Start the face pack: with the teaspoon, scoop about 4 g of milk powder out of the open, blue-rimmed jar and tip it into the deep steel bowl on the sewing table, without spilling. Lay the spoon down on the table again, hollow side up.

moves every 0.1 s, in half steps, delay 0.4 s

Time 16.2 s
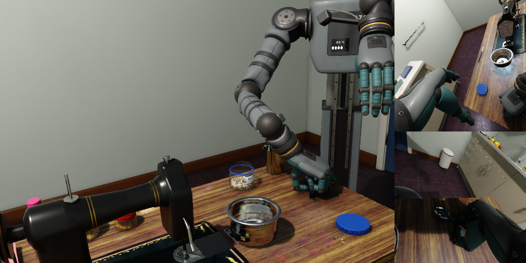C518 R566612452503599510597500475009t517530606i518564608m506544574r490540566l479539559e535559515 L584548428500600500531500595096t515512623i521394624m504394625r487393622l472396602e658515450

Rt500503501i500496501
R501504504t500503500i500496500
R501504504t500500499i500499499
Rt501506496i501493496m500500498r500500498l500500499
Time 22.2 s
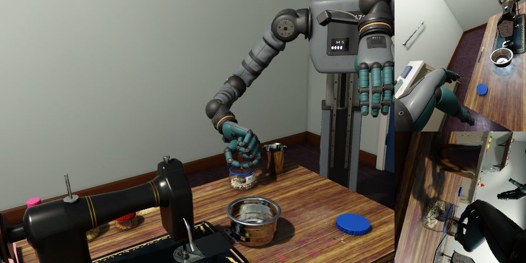C518 R522594456474554420594497467000t517537605i519554607m506545563r490543556l478542551e529562564 L584548428500600500531500595096t515512623i521394624m504394625r487393622l472396602e658515450

R498498491522500489500
R493496488529502486500
R489496485531504482500
R489500485531504482500
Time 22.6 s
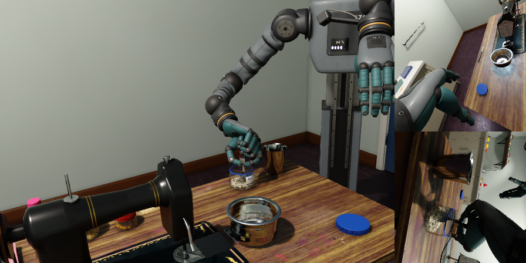C518 R523595459476562425594496467000t517537605i519554607m506545563r490543556l478542551e527559564 L584548428500600500531500595096t515512623i521394624m504394625r487393622l472396602e658515450

R491500487531504482500
R491498487530506480500
R493498488530506480500
R492498489531506482500
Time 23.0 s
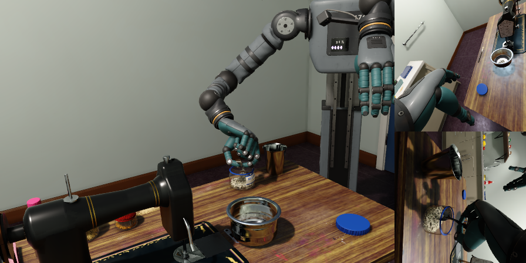C518 R521595457483578440593493464000t518537605i519554607m506545563r490543556l478542551e521556555 L584548428500600500531500595096t515512623i521394624m504394625r487393622l472396602e658515450

R493498488533506484500
R497498490532502486500
R498498491532500486500
R498498494532500486500
